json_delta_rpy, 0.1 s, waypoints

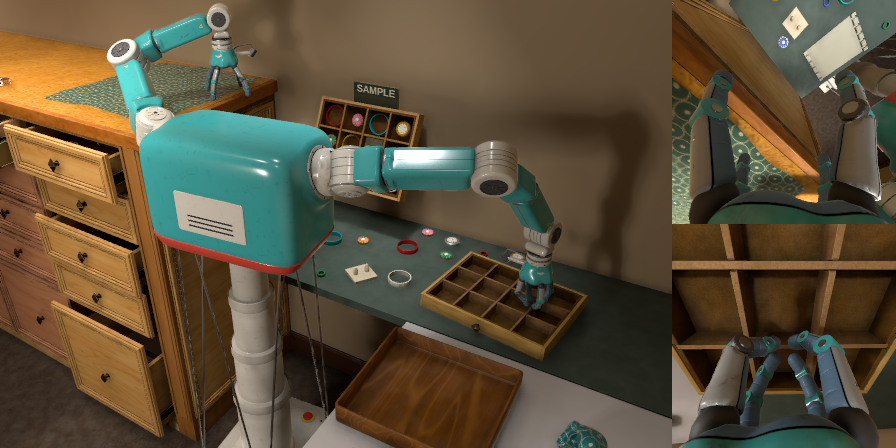R 262 -695 54, 0 -3 -100, 51 -86 3, 17, tips 0 -14 122, 15 0 122, 0 16 123, -15 0 122. L 385 289 461, 0 0 -100, 0 -100 0, 126, tips 0 73 123, 73 0 123, 0 -73 123, -73 0 123. Base. Camera -1083 -797 1021, 78 38 -50, 43 -90 -2

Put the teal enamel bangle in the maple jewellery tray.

{"right": {"position": {"x": 4.4, "y": 24.2, "z": 15.7}, "rotation": {"roll": -0.3, "pitch": -0.3, "yaw": -0.2}, "grip": 0.39, "thumb": {"thumb_x": 0.0, "thumb_y": -20.5, "thumb_z": 0.6}, "index": {"index_x": 19.3, "index_y": 0.0, "index_z": 0.6}, "middle": {"middle_x": 0.0, "middle_y": 18.8, "middle_z": 0.1}, "ring": {"ring_x": -19.3, "ring_y": 0.0, "ring_z": 0.6}}, "left": {"position": {"x": 0.1, "y": -0.8, "z": 0.0}}, "base": {"forward": -0.1, "left": 0.0, "turn_left": 0.0}}
